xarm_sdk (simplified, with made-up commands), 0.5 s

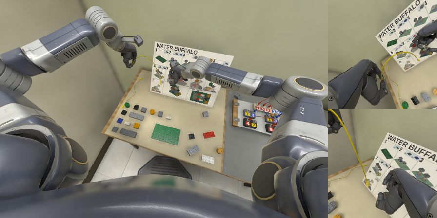R 573 17 166, -10 41 -91, 97 22 0, 12, tips 18 28 106, 17 66 107, 7 44 74, -10 40 66, -21 39 60. L 559 211 275, -11 7 -99, -98 15 12, 0, tips 17 -35 106, 19 -55 108, 7 -45 63, -10 -43 56, -22 -42 50. Base. Camera 101 7 670, 49 5 -87, 9 -100 0
right.set_servo_cartesian([573.1, 17.1, 166.0, -179.7, -24.9, 102.8])
right.set_gripper_position(109)
right.move_thumb(17.6, 27.7, 106.5)
right.move_index(17.5, 66.4, 107.4)
right.move_middle(6.6, 43.6, 74.3)
right.move_ring(-10.2, 40.0, 66.1)
right.move_little(-21.2, 38.9, 59.5)
left.set_servo_cartesian([559.2, 211.3, 275.5, 173.1, 3.1, -99.0])
left.set_gripper_position(3)
left.move_thumb(17.4, -34.7, 106.2)
left.move_index(18.6, -55.3, 108.5)
left.move_middle(6.5, -44.8, 62.9)
left.move_ring(-10.2, -43.2, 55.9)
left.move_little(-21.8, -41.6, 50.5)
base.move(0.0, 0.0, 0.0)

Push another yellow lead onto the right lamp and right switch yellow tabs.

right.set_servo_cartesian([572.4, 58.1, 157.8, -179.1, -21.7, 111.8])
right.set_gripper_position(110)
right.move_thumb(17.9, 27.6, 106.3)
right.move_index(17.4, 66.5, 107.4)
right.move_middle(6.6, 43.8, 73.7)
right.move_ring(-10.3, 40.0, 65.9)
right.move_little(-21.5, 38.8, 59.6)
left.set_servo_cartesian([559.1, 211.5, 275.6, 173.1, 3.1, -99.0])
left.set_gripper_position(0)
left.move_thumb(18.3, -41.7, 102.9)
left.move_index(20.2, -47.4, 104.1)
left.move_middle(6.5, -44.6, 63.5)
left.move_ring(-10.4, -43.5, 55.7)
left.move_little(-21.1, -40.9, 51.0)
base.move(0.0, -0.1, 0.0)
